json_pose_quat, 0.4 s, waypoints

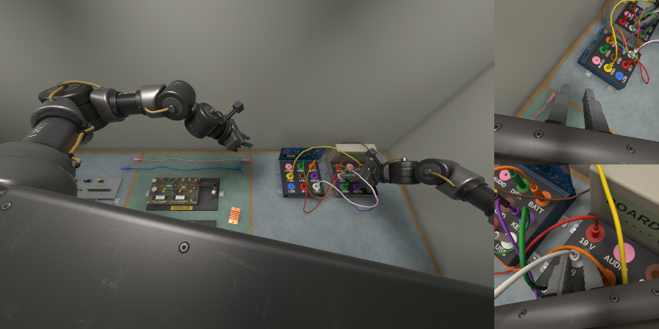R 540 -327 69, 29 50 -82, 86 -51 0, 18. L 506 90 233, 36 -53 -77, -82 -57 0, 21. Base. Head 12 60. Camera 116 13 759, 49 10 -87, 20 -98 0
{"right": {"position": [0.540, -0.327, 0.069], "rotation": [0.150, -0.827, -0.474, -0.263], "gripper": 0.018}, "left": {"position": [0.506, 0.090, 0.233], "rotation": [0.159, 0.833, -0.436, 0.302], "gripper": 0.021}, "base": [0.000, 0.000, 0.000], "head": [0.202, 1.050]}

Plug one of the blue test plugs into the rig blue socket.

{"right": {"position": [0.536, -0.332, 0.076]}, "left": {"position": [0.499, 0.115, 0.208], "rotation": [0.188, 0.806, -0.460, 0.321], "gripper": 0.024}}
